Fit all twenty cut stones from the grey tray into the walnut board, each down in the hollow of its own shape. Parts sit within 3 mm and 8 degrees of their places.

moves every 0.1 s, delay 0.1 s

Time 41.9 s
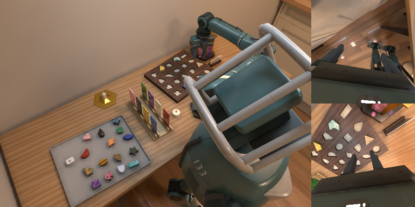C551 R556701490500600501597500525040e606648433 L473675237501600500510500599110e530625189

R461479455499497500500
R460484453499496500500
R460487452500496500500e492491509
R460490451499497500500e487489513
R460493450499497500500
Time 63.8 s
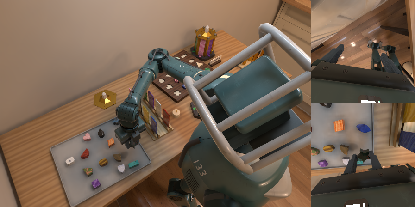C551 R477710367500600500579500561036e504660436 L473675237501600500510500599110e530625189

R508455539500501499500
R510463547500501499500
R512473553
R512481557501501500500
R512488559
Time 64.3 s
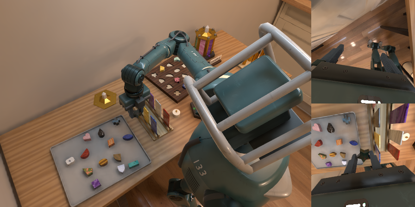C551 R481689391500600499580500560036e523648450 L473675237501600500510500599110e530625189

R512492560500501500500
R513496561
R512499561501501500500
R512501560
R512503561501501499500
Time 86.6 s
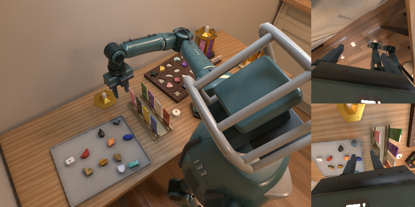C551 R461687409500600500578500562041e524645450 L473675237501600500510500599110e530625189

R458507454
R458509455500501501500
R458511454
R458513456499501501500e460501459
R459517456
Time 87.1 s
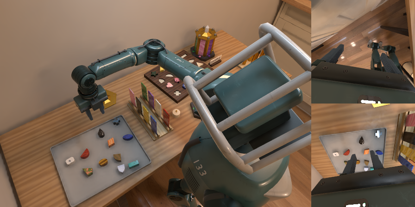C551 R439691383501600500579499561041e496647431 L473675237501600500510500599110e530625189

R459520457500501501500
R461527459
R464534463
R470542470500501500500
R477547477
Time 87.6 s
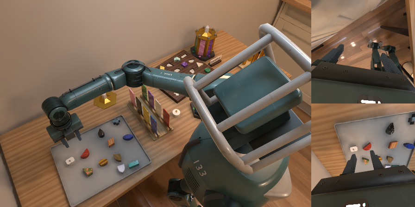C551 R418704359501600500580499560041e479651403 L473675237501600500510500599110e530625189

R486542487
R494532496
R498518501
R499507500
hold
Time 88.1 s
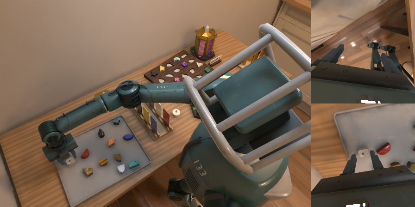C551 R412722352501600500581499559041e477659389 L473675237501600500510500599110e530625189

R500500501
hold
hold
R500501501
R501503501500501500500
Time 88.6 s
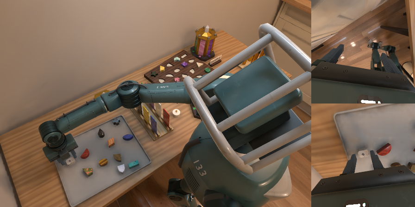C551 R411723352500600500581500559041e477659389 L473675237501600500510500599110e530625189

R501507501e502501502
R500509501e501501500
R500508501e501502499
R500506500500500500460
hold
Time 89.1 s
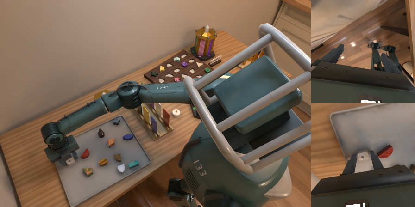C551 R412726353500600500581500558041e477660389 L473675237501600500510500599110e530625189

hold
hold
R500498500
R500490500
R501480500
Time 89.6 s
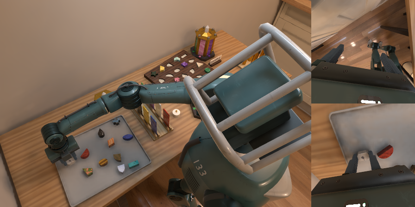C551 R412726353500600500581500558032e477661389 L473675237501600500510500599110e530625189

R504466503500497500500
R509456507500494500500
R519452515500492500500e507477536
R529453522500491500500e512476545
R537460529500491499500e519482549
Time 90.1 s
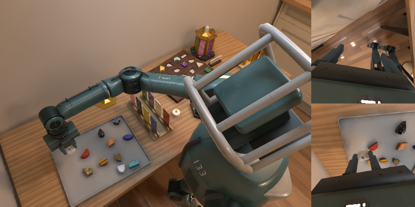C551 R417705358499600500575500566032e478652400 L473675237501600500510500599110e530625189

R542468533500490499500
R545476535500490499500
R547481537500490499500
R549485538500490499500
R549489538500490499500
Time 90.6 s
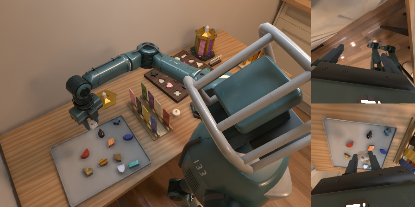C551 R441690377499600500562501578032e492646427 L473675237501600500510500599110e530625189

R550493539500489499500
R549495539500489499500
R550497539500490499500
R550498539500490499500
R550500539501490499500
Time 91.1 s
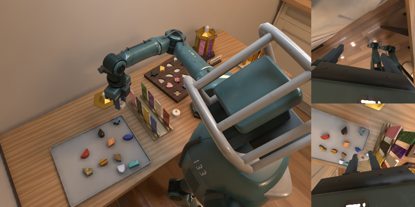C551 R467686399499600500545501589032e519645448 L473675237501600500510500599110e530625189

R549501539500490499500
R549501540500490499500
R550501539500490499500
R550502539500490499500
R549503539501490499500e570497487
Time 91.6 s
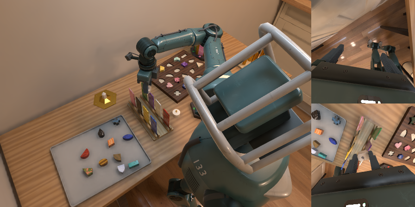C551 R494686421499600499528501596032e557643455 L473675237501600500510500599110e530625189

R548505538501490499500e566502481
R548507538500490499500e562502475
R548508538500490500500e558498469
R549510539501490500500e550498467
R548513538501489499500e543502468
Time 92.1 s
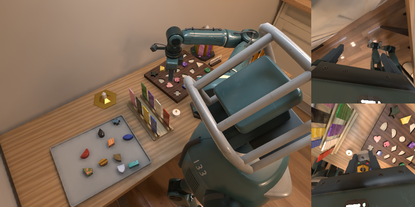C551 R520690443499600500509500600032e593642444 L473675237501600500510500599110e530625189

R546517537500489499500
R545524536500490500500
R543530534501490500500
R535538528501490500500e513507486
R526543522501490499500e506510493 Le500500500
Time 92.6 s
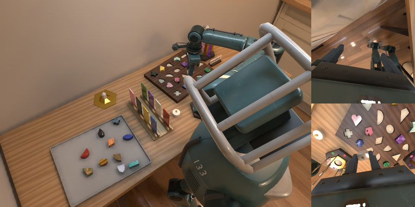C551 R545703462500600500490500599032e611643428 L473675237501600500510500599110e530625189

R515539513501492499500e500509499
R506530506501494500500
R501516501
R500505500500499500500
hold
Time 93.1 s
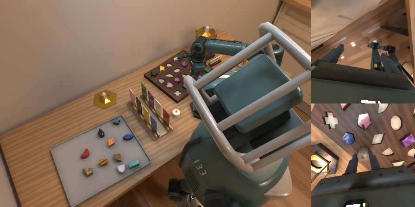C551 R551719467500600500479500598032e612647427 L473675237501600500510500599110e530625189

hold
R499502500496499499500
R499504500493498498500
R499505500
R500506500
R500506500
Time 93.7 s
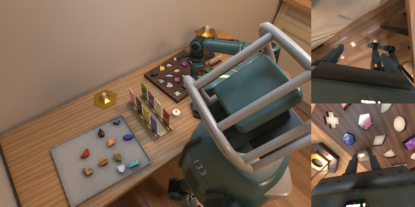C551 R550720467502600494477507597032e610647430 L473675238501600500510500599110e530625189

R500506500
R500506500
R500505500500500500510
R500503500500500500507
hold
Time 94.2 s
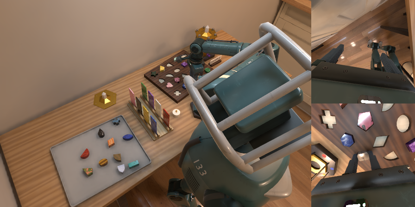C551 R550723467502600494477506597034e609647430 L473675237501600500510500599110e530625189

hold
R500498500
R500491500
R499481500e503498497
R495468499503499501500e506496494
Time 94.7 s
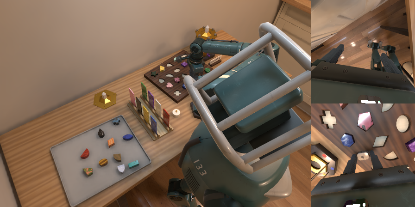C551 R550722467502600494477506597039e609647430 L473675237501600500510500599110e530625189

R490458496506499502486e508492492
R480454489505499501500e501492500
R470455483502498500500e491492510 Le501499499
R461462476500498500500e482494519
R457469471499498500500e477497524 Le501499500
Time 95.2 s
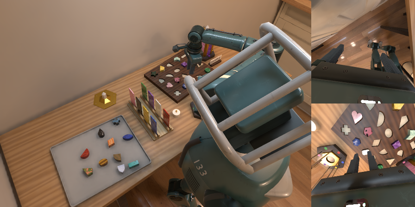C551 R542700463500600501475499597025e610643430 L473675237501600500510500600110e530625189

R454476467e471499527
R454483465500498500500
R454487462500498500500
R456491459499498500500
R458494456499498500500
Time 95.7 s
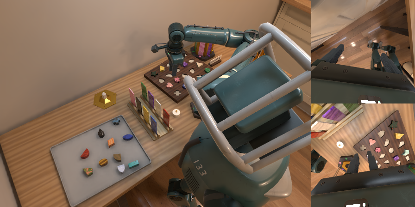C551 R517688444500600501472499596025e592642444 L473675237501600500510500599110e530624189

R460496454
R462498451500498501500
R466499450
R469501448499498500500
R471503447499498500500
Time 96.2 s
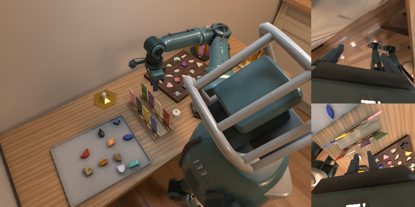C551 R497686418500600501468499595025e561643455 L473675237501600500510500599110e530624189

R473505444e431504495 Le500501500
R477507443500498501500
R481509444
R484513444499498500500
R486518443
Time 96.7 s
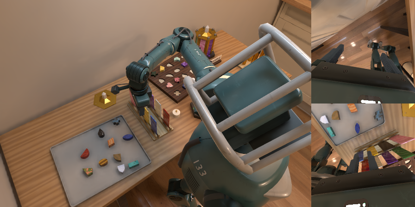C551 R484689387500600501465499594025e524645450 L473675237501600500510500599110e530624189

R489523444499498500500
R492530449e456513466
R494536453499498500500
R496544463
R498548473500498501500
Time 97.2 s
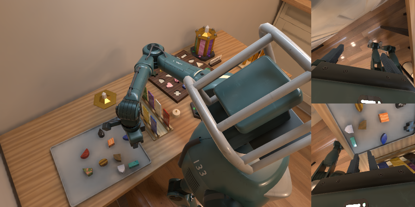C551 R479703358501600500462500592025e496653431 L473675237501600500510500599110e530624189

R499542485500498501500
R499531494
R500516499
R500505501
hold
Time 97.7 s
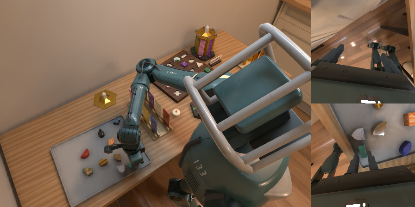C551 R479722350500600500460500592025e493663424 L473675237501600500510500599110e530624189

R500500500
R500501500
R500504500
R500508500
R500510500
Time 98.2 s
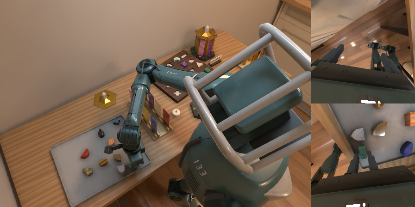C551 R479724350500600500460500592025e493664424 L473675237501600500510500599110e530624189

R500508500500500500474
R501505501
hold
R500500500
hold
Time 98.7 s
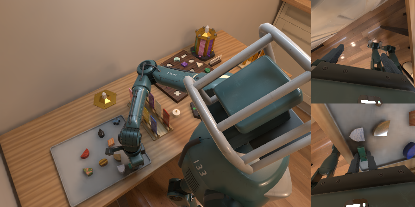C551 R479727350500600500460500592018e493665424 L473675237501600500510500599110e530624189

hold
R500498500
R500490500
R500480500500501500500
R501468502500506500500e497482503
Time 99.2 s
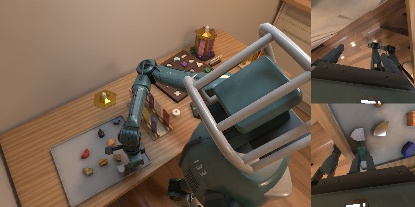C551 R479723350500600500460500592016e493665424 L473675237501600500510500599110e530624189

R501457505500511500500
R503449511500517500500
R505445518500521499500
R508450530500523499500
R511458540500523500500
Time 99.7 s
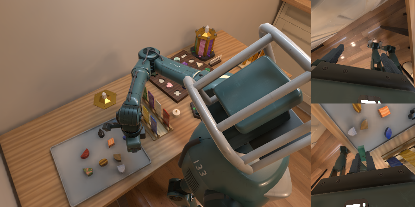C551 R480698356500600500487500599016e494653429 L473675237501600500510500599110e530624189

R513470549500523500500
R515481555500523500500
R516491557500523499500
R517497558500523499500
R518500559501523500500
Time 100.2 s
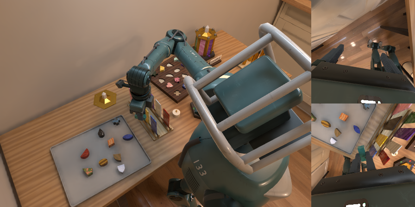C551 R487686385500600499531501595016e520646448 L473675237501600500510500599110e530625189

R519500559501523500500
R519501558500523499500
R519500558500523500500
R520500558501523500500
R521500558501523500500e552498491
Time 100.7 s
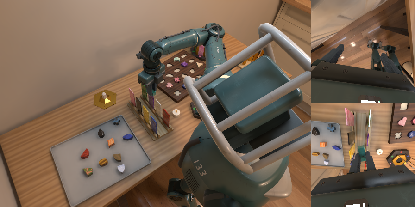C551 R497686417500600499569501572016e559643455 L473675237501600500510500599110e530625189

R521500557500523500500
R522501557500522500500
R523502557501522499500
R522502556501523500500
R523503555500523500500e519500491
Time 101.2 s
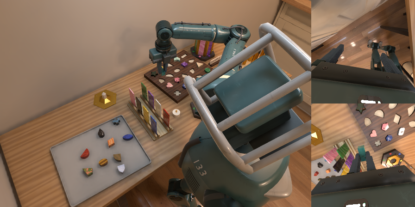C551 R509686449500600499593500536016e582641449 L473675237501600500510500599110e530624189

R524504555500523500500
R524505556501523500500
R525507555501523500500
R525509555500523500500
R525511554500522499500e493502504
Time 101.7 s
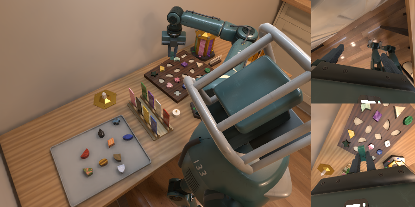C551 R522689480499600499600500493016e589640446 L473675237501600500510500599110e530624189

R525514554501522499500e491504505
R524518552501523500500e487503507
R523523549501523500500e483504509
R523529547501523500500
R519537540500522500500
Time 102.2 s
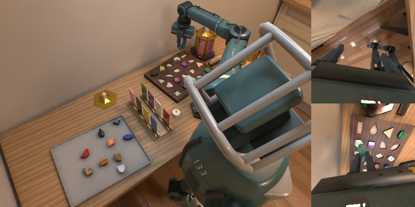C551 R536699508500600499587500451016e583641449 L473675237501600500510500599110e530624189

R514544531500522500500
R507539519501518500500
R502529508501512500500
R499516502
R498505500500502500500
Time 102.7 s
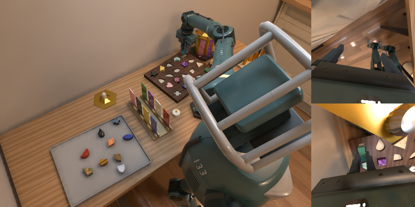C551 R542718520500600500568500426016e571644453 L473675237501600500510500599110e530624189

hold
hold
R499504500500499500500
R499509500
R499510500
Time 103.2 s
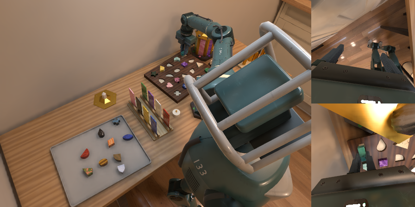C551 R541720520500600500567500426016e570645453 L473675237501600500510500599110e530624189

R500509499
R500507499
R500506500500500500510
R499504500500500500507
hold
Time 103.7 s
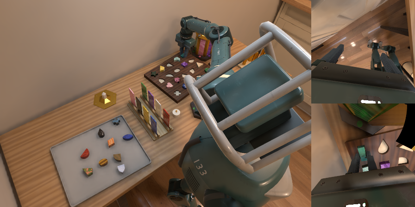C551 R541724520500600500567500426026e568645454 L473675237501600500510500599110e530624189

hold
R501498500
R500491500
R499481499
R496467494500499500500
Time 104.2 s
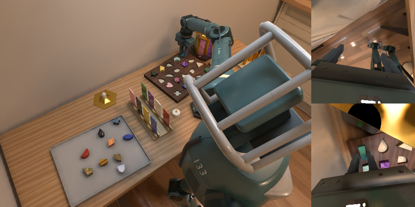C551 R541721520500600500567500426023e569645453 L473675237501600500510500599110e530624189

R491457488500498500506
R484454477500497500500
R476457467500497500500e522496492
R469464459500497500500
R466472455500497500500
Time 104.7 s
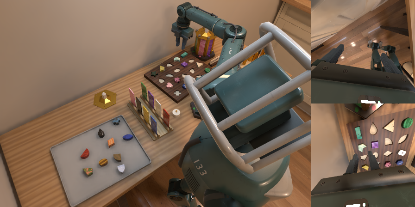C551 R533699508500600501570501429029e580642450 L473675237501600500510500599110e530624189

R464479452499497499500
R463484450499497500500
R461487448499497500500
R462490449499497500500
R460493448499497500500e484505507
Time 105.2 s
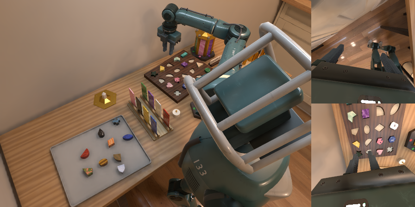C551 R513689481500600501574501433029e582640449 L473675237501600500510500599110e530624189

R462495449499497500500
R461496449499497500500
R462497450499497500500
R462499450499497500500
R462500449499497500500
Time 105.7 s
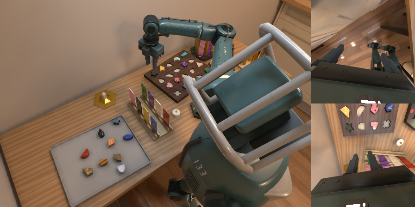C551 R493686453500600501578500437029e570642453 L473675237501600500510500599110e530624189

R462500449499497500500
R462500450500497501500
R462501450500496501500
R462502450499497500500
R462503450499497500500e444503490
